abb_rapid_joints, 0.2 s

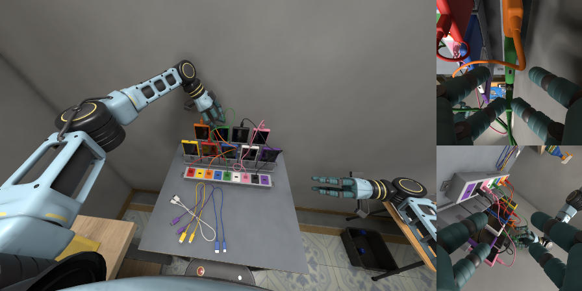R joints -2 54 1 81 132 -91 -134, 410 -310 150, 9 97 -21, -58 22 78, 41, tips 19 -29 131, 19 29 131, -19 29 131, -19 -29 131. L joints 89 22 -86 50 116 -76 -154, 621 69 231, 1 -54 -84, 100 1 0, 37, tips 19 27 131, 19 -27 131, -19 -9 130, -19 9 130. Torso joints 742. Base. Camera 133 8 620, 66 9 -75, 13 -99 0
T_ROB_R: MoveAbsJ [-1.8,53.9,1.0,80.6,132.2,-91.4,-133.9], vmax, fine, tool0;
T_ROB_R: g_MoveTo 41.5;
T_ROB_R: Set_thumb [18.6,-28.7,131.3];
T_ROB_R: Set_index [18.6,29.0,131.0];
T_ROB_R: Set_middle [-18.6,29.2,131.3];
T_ROB_R: Set_ring [-18.6,-28.9,131.2];
T_ROB_L: MoveAbsJ [88.9,21.7,-85.5,50.4,115.7,-76.4,-153.7], vmax, fine, tool0;
T_ROB_L: g_MoveTo 37.3;
T_ROB_L: Set_thumb [18.5,26.6,131.1];
T_ROB_L: Set_index [18.6,-26.9,131.3];
T_ROB_L: Set_middle [-18.6,-9.4,130.4];
T_ROB_L: Set_ring [-18.6,9.2,130.3];
Set_torso [741.6];
Set_base [0.0,0.0,0.0];

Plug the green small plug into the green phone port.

T_ROB_R: MoveAbsJ [-1.7,53.9,0.9,80.4,132.2,-91.6,-133.9], vmax, fine, tool0;
T_ROB_R: g_MoveTo 41.3;
T_ROB_R: Set_thumb [18.6,-28.7,131.2];
T_ROB_R: Set_index [18.6,29.1,130.9];
T_ROB_R: Set_middle [-18.6,29.4,131.3];
T_ROB_R: Set_ring [-18.6,-29.5,131.2];
T_ROB_L: MoveAbsJ [88.2,22.3,-85.3,49.5,115.4,-76.7,-154.9], vmax, fine, tool0;
T_ROB_L: g_MoveTo 37.6;
T_ROB_L: Set_index [18.6,-27.4,131.1];
T_ROB_L: Set_middle [-18.6,8.3,121.5];
T_ROB_L: Set_ring [-18.6,-8.8,121.4];
